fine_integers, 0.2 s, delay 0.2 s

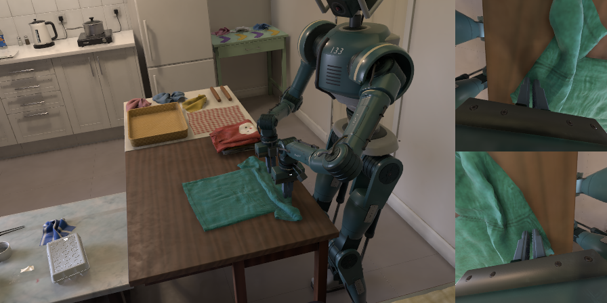R 307 -99 795, 0 9 -100, -100 -1 0, 8. L 308 85 795, 1 -9 -100, 100 0 1, 7. Base. Camera 733 1238 1656, -16 -86 -48, -97 23 -9
30721,-9949,79528,-21832,21666,1047,775,30823,8474,79484,21700,21748,-802,724,0,0,0

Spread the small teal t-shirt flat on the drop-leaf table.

29468,-10092,79329,-22163,21449,1007,887,29062,8417,79295,21456,21970,-766,860,-6,1,0
